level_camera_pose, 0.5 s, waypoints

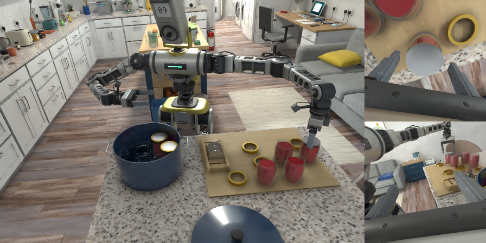R -197 535 1097, 100 0 -9, -9 -1 -100, 103. L 486 632 834, 1 100 0, 53 0 85, 88. Base. Camera 1664, -3 53 85, 100 7 0
R451634524600500491491499400103 L622658458501600500553500585088 B500500500

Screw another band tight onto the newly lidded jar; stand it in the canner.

L622655460500600500533500594090
